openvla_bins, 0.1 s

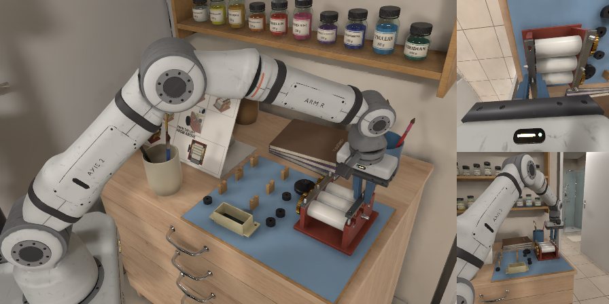R 299 96 871, 16 75 65, -77 -32 55, 13. Camera 722, -7 -82 -57

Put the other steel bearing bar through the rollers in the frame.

128 130 129 128 128 128 1
